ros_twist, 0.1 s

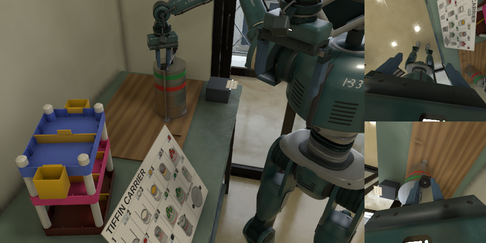R 130 -649 294, 0 -1 -100, 91 -42 0, 27. L 353 17 586, 0 0 -100, 0 -100 0, 110. Base. Camera 889 318 916, -53 -60 -60, -74 67 -1

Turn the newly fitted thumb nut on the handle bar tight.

right_twist: {linear: {x: -0.004, y: -0.002, z: -0.001}, angular: {x: 0.02, y: -0.01, z: -1.85}}
right_gripper: {position: 0.021}
left_twist: {linear: {x: 0.000, y: 0.000, z: 0.000}, angular: {x: 0.00, y: 0.00, z: 0.00}}
left_gripper: {position: 0.110}
cmd_vel: {linear: {x: 0.000, y: 0.000}, angular: {z: 0.00}}
